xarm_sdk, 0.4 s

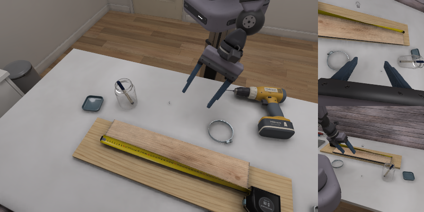R 320 363 164, 48 3 -88, 56 -77 29, 91. Camera 599 696 670, -22 -56 -80, -91 41 -4
arm.set_servo_cartesian([320.4, 363.1, 164.3, 161.9, -22.9, 43.3])
arm.set_gripper_position(607)

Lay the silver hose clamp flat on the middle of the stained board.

arm.set_servo_cartesian([284.9, 401.2, 149.5, 169.4, -14.4, 53.8])
arm.set_gripper_position(680)
